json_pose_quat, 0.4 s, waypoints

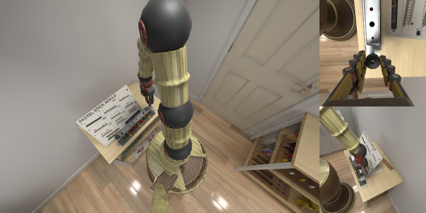R 403 -167 1000, -1 0 -100, 100 1 -1, 29. Base. Camera 21 139 1751, 34 -38 -86, -75 -67 0
{"arm": {"position": [0.403, -0.167, 1.000], "rotation": [0.005, -0.704, -0.710, 0.001], "gripper": 0.029}, "base": [0.000, 0.000, 0.000]}

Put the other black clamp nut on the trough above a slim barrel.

{"arm": {"position": [0.403, -0.171, 0.960], "gripper": 0.000}}
